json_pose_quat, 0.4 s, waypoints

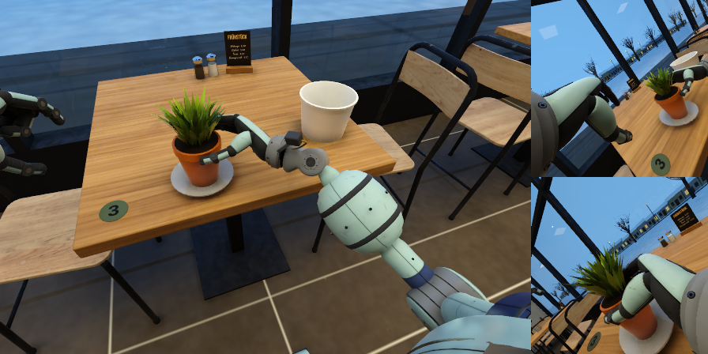R 581 -65 109, 13 98 -17, 97 -9 22, 84, tips 16 1 125, 20 101 126, 6 98 125, -12 106 121. L 523 156 205, 45 -31 -84, -70 47 -55, 39, tips 15 -10 124, 15 -84 126, 7 -44 74, -10 -40 66. Camera 123 -28 443, 67 -25 -70, -34 -94 0
{"right": {"position": [0.581, -0.065, 0.109], "rotation": [0.367, -0.516, -0.565, -0.529], "gripper": 0.084, "thumb": [0.016, 0.001, 0.125], "index": [0.020, 0.101, 0.126], "middle": [0.006, 0.098, 0.125], "ring": [-0.012, 0.106, 0.121]}, "left": {"position": [0.523, 0.156, 0.205], "rotation": [0.129, -0.451, 0.846, -0.254], "gripper": 0.039, "thumb": [0.015, -0.010, 0.124], "index": [0.015, -0.084, 0.126], "middle": [0.007, -0.044, 0.074], "ring": [-0.010, -0.040, 0.066]}}

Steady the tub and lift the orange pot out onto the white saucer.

{"right": {"position": [0.581, -0.065, 0.108], "rotation": [0.367, -0.517, -0.564, -0.529], "gripper": 0.096, "thumb": [0.015, -0.014, 0.123], "index": [0.021, 0.104, 0.125], "middle": [0.003, 0.111, 0.125], "ring": [-0.012, 0.107, 0.122]}, "left": {"thumb": [0.015, -0.009, 0.124], "ring": [-0.010, -0.041, 0.065]}}
